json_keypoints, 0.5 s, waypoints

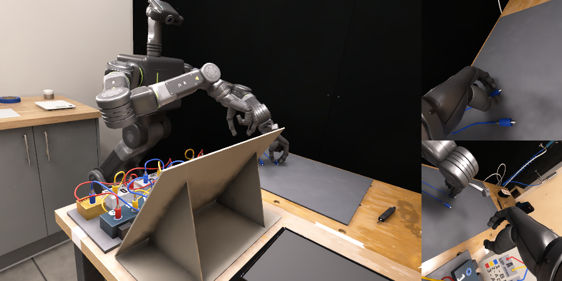R 519 -135 1050, 17 1 -98, 88 44 16, 34, tips 14 22 124, 24 71 125, 6 72 126, -10 40 66, -21 39 60. L 608 103 887, -1 0 -100, -72 -69 0, 19, tips 16 -31 124, 23 -65 125, 6 -65 125, -10 -40 64, -21 -39 59. Base. Camera 818 -949 1292, -43 84 -32, 87 48 8
{"right": {"points": [498.3, -136.0, 1168.0, 495.3, -147.2, 1045.5, 543.2, -123.5, 1054.1], "thumb": [14.5, 22.4, 124.4], "index": [23.8, 71.3, 125.5], "middle": [6.3, 71.6, 125.6], "ring": [-9.9, 40.1, 66.0], "little": [-21.0, 38.7, 59.8]}, "left": {"points": [609.4, 102.2, 1007.3, 594.3, 89.2, 887.4, 622.1, 115.9, 887.2], "thumb": [15.6, -31.3, 123.5], "index": [23.4, -64.8, 125.1], "middle": [6.2, -65.0, 124.5], "ring": [-10.1, -39.9, 64.4], "little": [-21.1, -39.3, 58.6]}, "base": [0.0, 0.0, 0.000]}

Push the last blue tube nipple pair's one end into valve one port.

{"right": {"points": [498.0, -135.8, 1168.4, 495.1, -146.9, 1046.0, 542.8, -123.3, 1054.6], "thumb": [14.7, 22.8, 124.3], "index": [23.7, 70.7, 125.4], "ring": [-10.0, 40.0, 65.8], "little": [-20.8, 39.2, 59.7]}, "left": {"points": [608.4, 102.8, 998.9, 591.6, 87.4, 879.0, 623.9, 118.5, 878.8], "thumb": [15.0, -26.6, 124.0], "index": [23.9, -66.5, 125.2], "middle": [6.7, -66.6, 125.1], "ring": [-10.1, -40.3, 66.0], "little": [-20.5, -38.7, 59.6]}}
